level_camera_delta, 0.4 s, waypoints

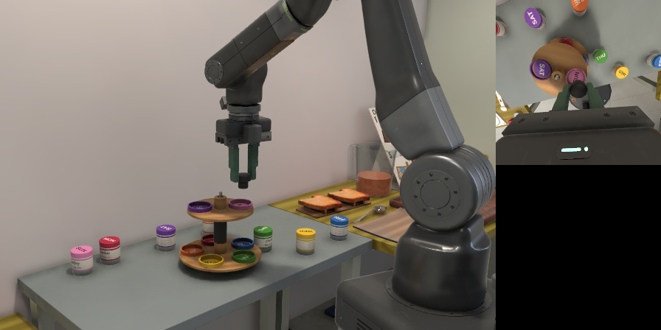R -6 316 1166, 0 100 0, 85 0 53, 32. Camera 1309, 0 24 97, 100 -1 0

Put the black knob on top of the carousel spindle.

R453496487499487500490
